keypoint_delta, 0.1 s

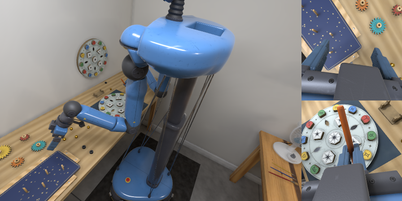R -110 735 1133, -56 67 -49, -64 4 77, 11. L -393 693 487, -50 85 -16, -30 0 95, 94. Base. Camera 880, 9 61 79, 99 -15 0

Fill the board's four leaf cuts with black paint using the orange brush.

R508497544480508534498507521 L500500500 B500500500
